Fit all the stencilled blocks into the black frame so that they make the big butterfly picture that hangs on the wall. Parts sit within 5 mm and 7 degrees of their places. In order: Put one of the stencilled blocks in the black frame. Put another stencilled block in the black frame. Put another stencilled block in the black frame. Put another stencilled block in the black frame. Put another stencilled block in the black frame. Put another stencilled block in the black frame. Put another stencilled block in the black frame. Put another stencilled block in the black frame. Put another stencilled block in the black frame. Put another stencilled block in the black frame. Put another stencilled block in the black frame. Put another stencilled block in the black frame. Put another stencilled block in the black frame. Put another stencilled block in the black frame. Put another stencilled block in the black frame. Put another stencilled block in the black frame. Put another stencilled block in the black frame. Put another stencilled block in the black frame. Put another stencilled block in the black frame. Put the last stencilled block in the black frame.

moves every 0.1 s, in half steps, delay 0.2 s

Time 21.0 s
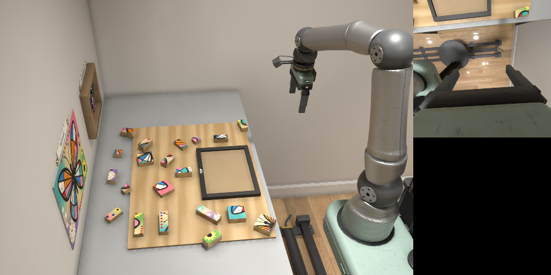C539 R579704548500600500491500600110e608613468

hold
R492500485
R482498460501500498500
R470496434
R460496414500500496500
R455496400
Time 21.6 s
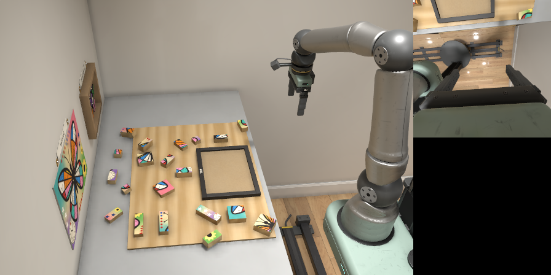C539 R575704539501600500491500600110e610612463

R452496397500500496500
R452496397500500496500
R450498396498500495500
R453496395498500495500
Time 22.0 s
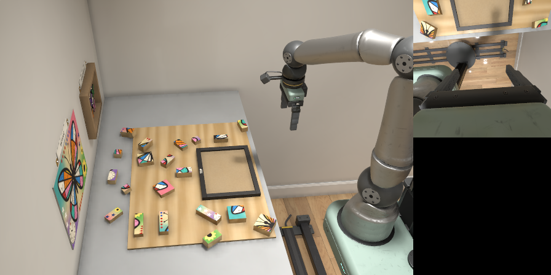C539 R565703517505600501491499600110e617611453

R452496397500500496500
R450496396500500496500
R450496396
R452498397498500495500
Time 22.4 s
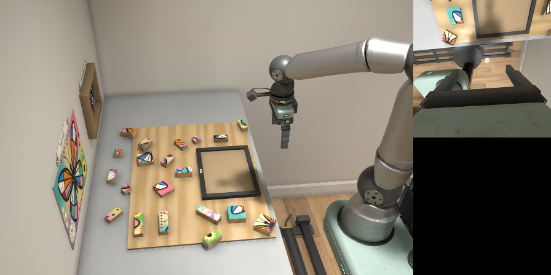C539 R554702494509600501491499600110e620611448

R452496397
R451496399500500496500
R456496403500500496500
R462498422
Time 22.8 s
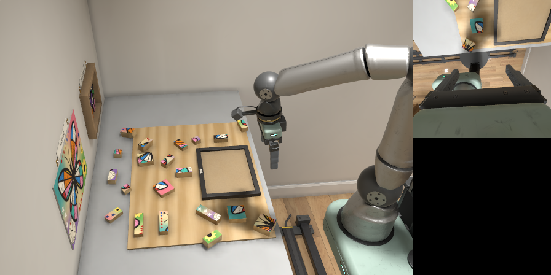C539 R545701474511599501491500600110e619611447

R475498446498500499500
R486498469
R493500488
R497500496
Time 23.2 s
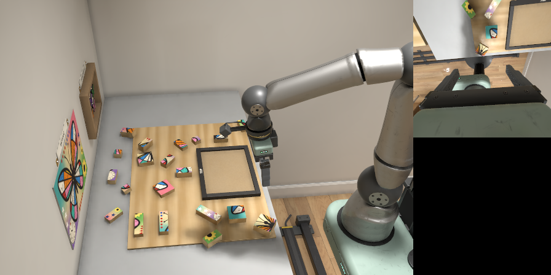C539 R537701458514599502491500600110e614611448

hold
hold
R500502500
B500497500
R500500500 B500489500
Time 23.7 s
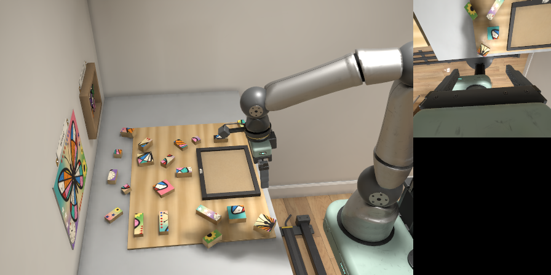C539 R537701458513599501491500600110e613611448

B500478500
B500467500
B500457500
B500449500
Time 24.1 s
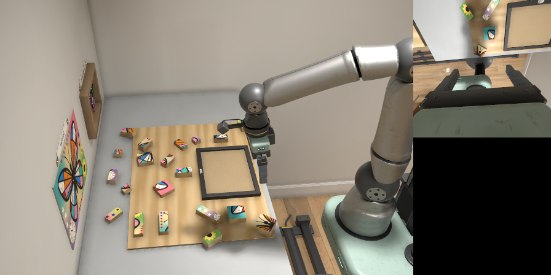C539 R536701466513599501491500600110e613611457

B500443499
B500438499
B500435500
B500434500
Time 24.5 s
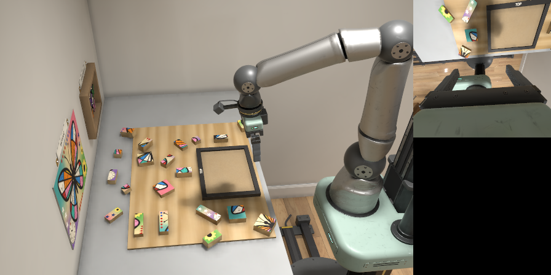C539 R534701491513599501491500600110e610611482

B500435500
B500438500
B500443500
B500450499
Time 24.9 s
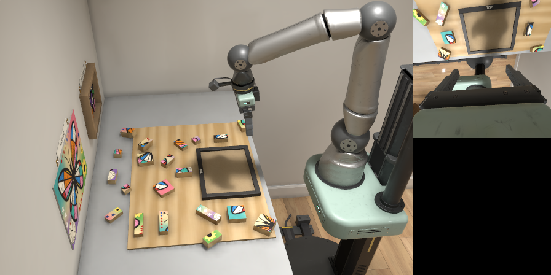C539 R531701520513599501491500600110e608611510

B500457499
B500466500
B500476500
B500487500
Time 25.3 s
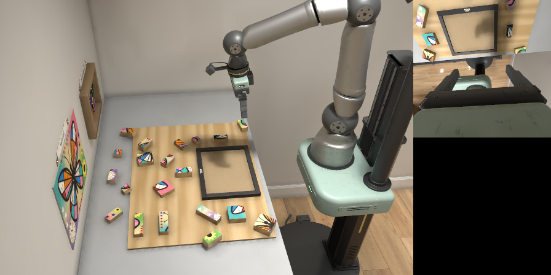C539 R530701540513599501491500600110e606611530

hold
hold
hold
hold
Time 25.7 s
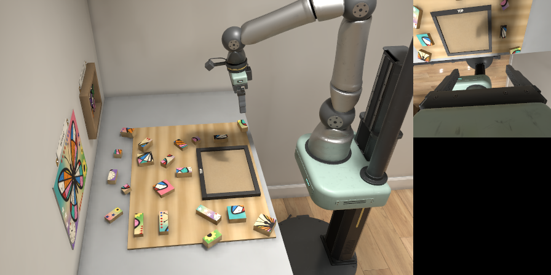C539 R529701543513599501491500600110e606611533

hold
R501500476
R499500446
R500498422
R501498407
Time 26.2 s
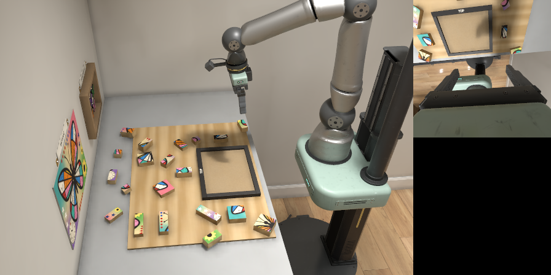C539 R529701539513599501491500600110e606611532

R500498400
R498500403
R498500426
R500498449
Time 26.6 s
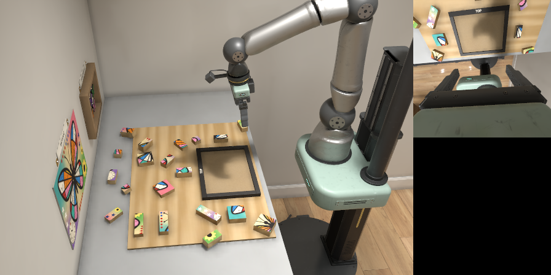C539 R529701519513599502491500600110e605611531

R501500471
R500500487
R500500496
hold
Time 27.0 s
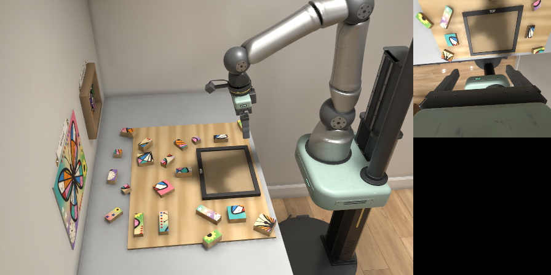C539 R529701509514599501491500600110e603611531

hold
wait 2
R481482484497500514500
R460460467497500530500
R444440451497500543500
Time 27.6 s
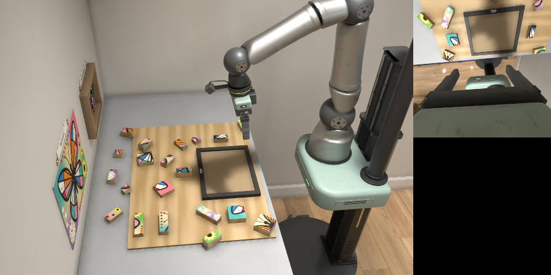C539 R529700508512599501492500600110e604611531

R429428441496500554500
R424420437495500560500
R423416434495500562500
R422414436494500559500
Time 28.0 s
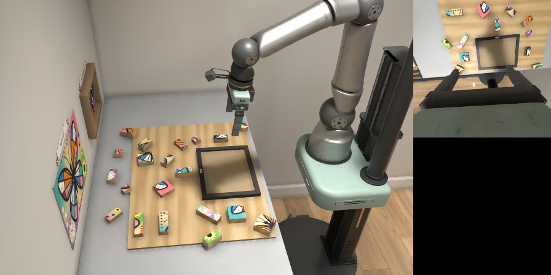C539 R515686497477597498492500600110e612611529

R428418438494500557500
R444434451495500547500
R461452466498498532500
R476472482498498519500
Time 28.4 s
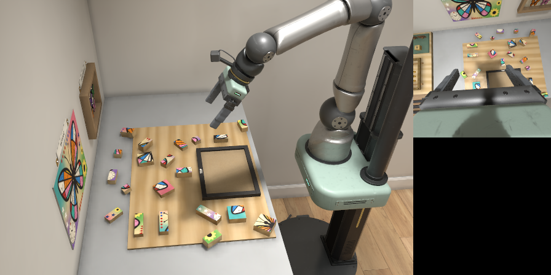C539 R499668483439579495492500600110e615611528

R489488490497500510500
R497496496
R498500499
hold
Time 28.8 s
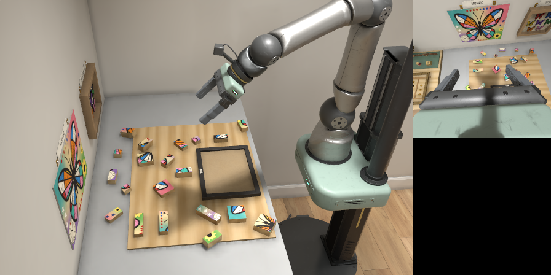C539 R495663479430571493491500600110e615611527

hold
hold
R484518515503496490500
R467540531503494479500
R450558544505490467500
